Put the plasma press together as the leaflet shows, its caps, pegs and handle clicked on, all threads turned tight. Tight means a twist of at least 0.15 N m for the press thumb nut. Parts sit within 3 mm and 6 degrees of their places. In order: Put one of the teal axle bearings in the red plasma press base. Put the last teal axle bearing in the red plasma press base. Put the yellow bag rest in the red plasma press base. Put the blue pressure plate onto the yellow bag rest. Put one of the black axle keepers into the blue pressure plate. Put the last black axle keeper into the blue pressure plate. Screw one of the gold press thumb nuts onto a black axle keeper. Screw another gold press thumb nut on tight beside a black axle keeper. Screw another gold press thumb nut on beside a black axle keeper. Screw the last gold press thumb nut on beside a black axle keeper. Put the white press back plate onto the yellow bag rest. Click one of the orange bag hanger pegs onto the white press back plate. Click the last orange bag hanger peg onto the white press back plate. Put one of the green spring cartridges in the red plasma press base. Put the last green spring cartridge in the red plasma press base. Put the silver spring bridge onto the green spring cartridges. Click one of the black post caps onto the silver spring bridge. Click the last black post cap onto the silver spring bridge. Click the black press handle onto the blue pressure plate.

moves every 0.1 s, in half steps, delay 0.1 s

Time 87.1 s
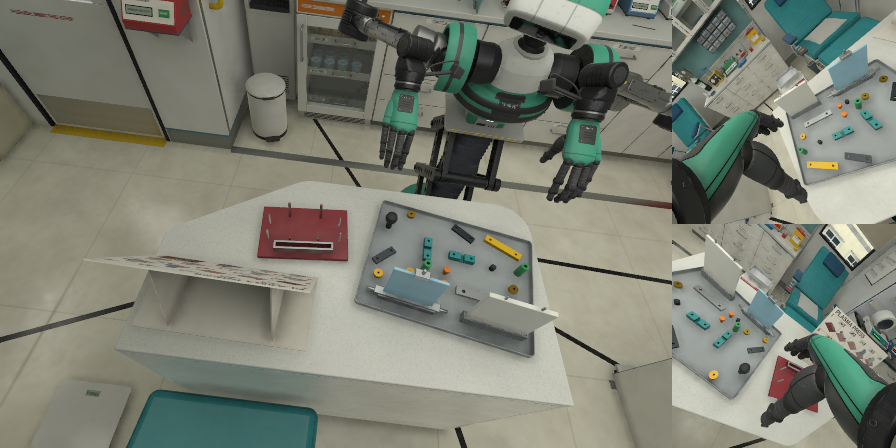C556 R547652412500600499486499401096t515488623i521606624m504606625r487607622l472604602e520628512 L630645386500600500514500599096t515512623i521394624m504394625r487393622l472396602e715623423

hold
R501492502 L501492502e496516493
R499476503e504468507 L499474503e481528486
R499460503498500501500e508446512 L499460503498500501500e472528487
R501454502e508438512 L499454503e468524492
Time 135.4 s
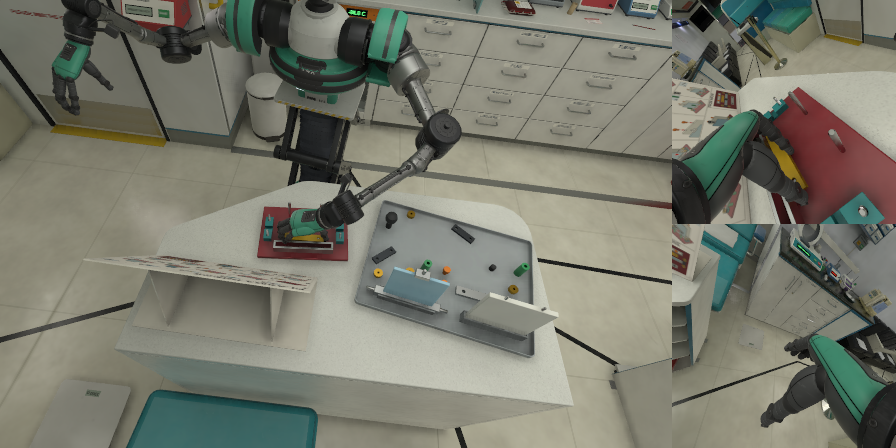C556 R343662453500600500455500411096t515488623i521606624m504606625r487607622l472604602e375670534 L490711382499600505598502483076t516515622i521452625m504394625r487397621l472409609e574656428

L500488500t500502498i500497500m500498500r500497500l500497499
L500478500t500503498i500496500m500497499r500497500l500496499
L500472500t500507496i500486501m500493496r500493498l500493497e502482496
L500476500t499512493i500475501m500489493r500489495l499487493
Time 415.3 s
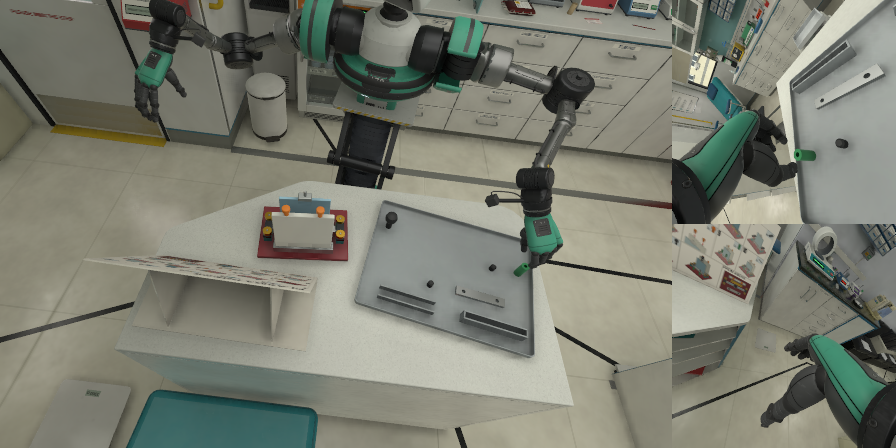C556 R394662451500600500455500411096t515488623i521606624m504606625r487607622l472604602e426670531 L639696362531595500490503599019t515477625i515429626m507457574r490459565l479461560e664638460

L503526498
L499516498
hold
hold
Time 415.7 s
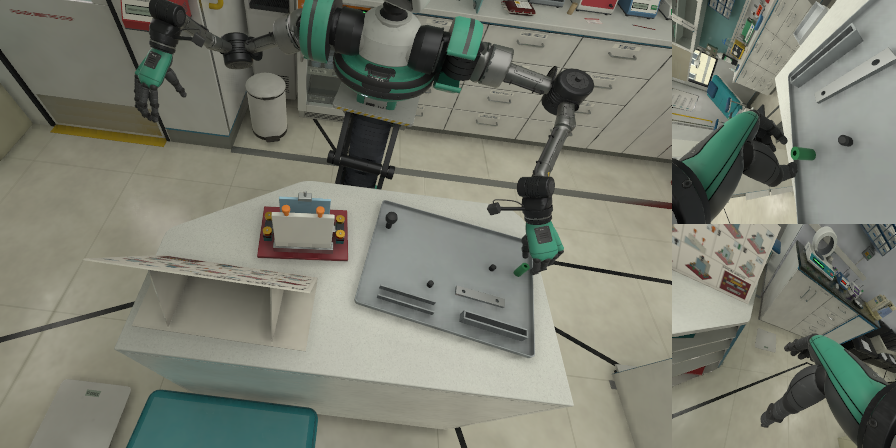C556 R393662451500600500455500411096t515488623i521606624m504606625r487607622l472604602e426670531 L642701361531595500489503599019t515477625i515429626m507457574r490459565l479461560e664638459

L498498501
L498500501
L498506501
L498514501500498500500
L500520500
L500520500t500496500i500504500
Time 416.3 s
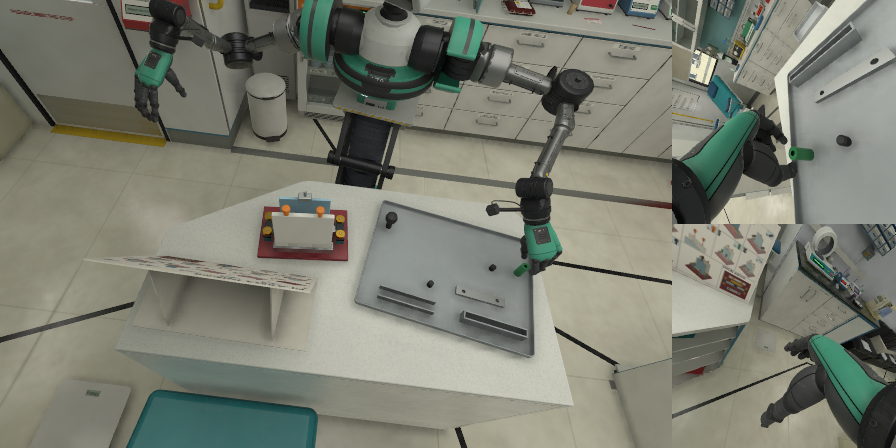C556 R393662451500600500455500411096t515488623i521606624m504606625r487607622l472604602e426670531 L642702361531595500489504599019t515477625i515429626m507457574r490459565l479461560e663638459

L498516501t500494500i500507500
L500510500t500494500i500507500
Lt500494500i500507500
Lt500495500i500507500
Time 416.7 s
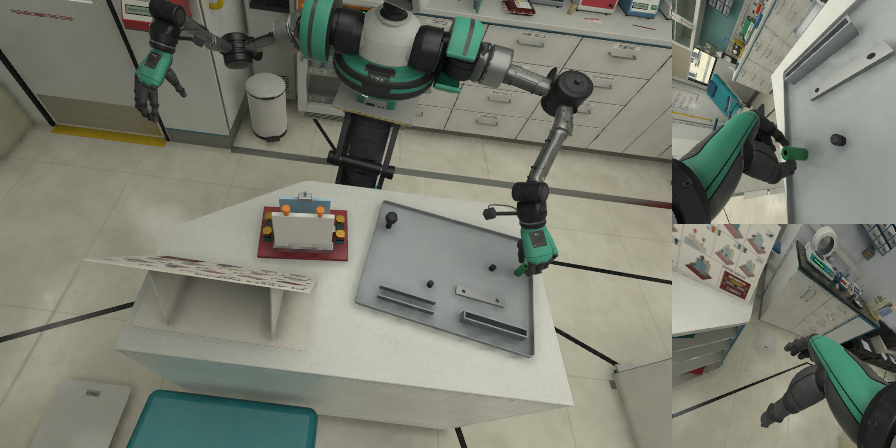C556 R393662451500600500455500411096t515488623i521606624m504606625r487607622l472604602e426670531 L642706361531595500488504599011t515472625i515435626m507457574r490459565l479461560e663639458

Lt500499499i500503499
Lt500495498i501507497m500500499l500500499
Lt501490497i502510496m500500497r500500497l500500497
Ll501500497
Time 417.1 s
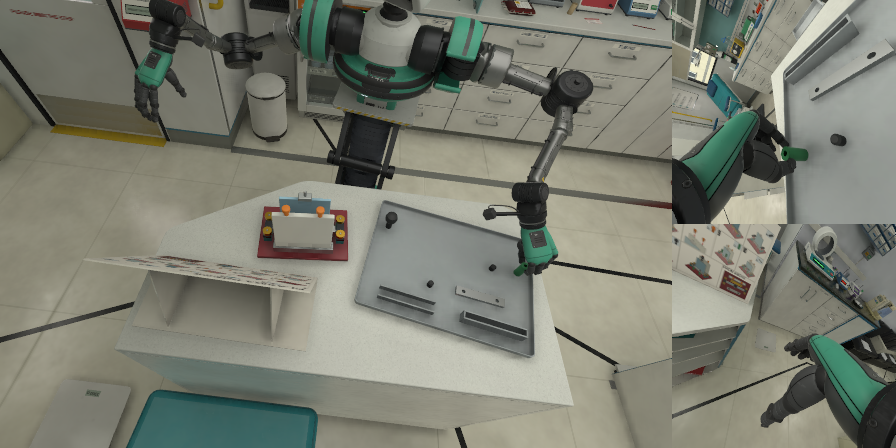C556 R393662451500600500455500411096t515488623i521606624m504606625r487607622l472604602e426670531 L642706361531595500488504599008t515471625i515439626m507457574r490459565l479461559e663639458

L500496500i501508498m500500497r500500497
L498486501m500500497r500500497l501499497
L497472502m500500497
L482460505499502498500m500500497r500500497l500500498
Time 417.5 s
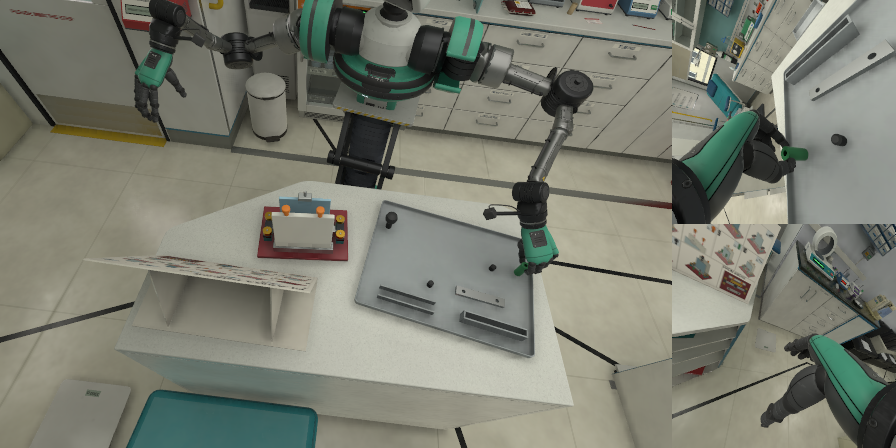C556 R394662451500600500455500411096t515488623i521606624m504606625r487607622l472604602e426670531 L642705361531595500488504599007t515470624i515439625m507456571r490459562l479461556e663639458

L461450509m500500497r500499497l500500498
L432446517501504497500
L406444522501508497500m500500497r500499498l500499498
L392444526499510496500e485490467
